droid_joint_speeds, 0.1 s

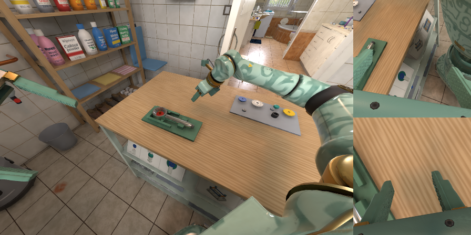R joints 81 68 -62 108 -131 85 -3, 582 -344 92, 47 13 -87, 28 -96 0, 56. L joints 83 43 -37 117 -86 106 -95, 386 99 280, -30 -75 -59, -70 59 -40, 110. Torso joints 218. Base. Camera 194 -36 433, 63 -31 -71, -44 -90 0

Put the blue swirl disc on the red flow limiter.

[-0.19, 0.47, 0.14, -0.23, 0.40, -0.28, -0.33, 0.49, 0.00, 0.00, 0.00, 0.00, 0.00, 0.00, 0.00, 0.00, 0.000, 0.000, 0.000, 0.00]
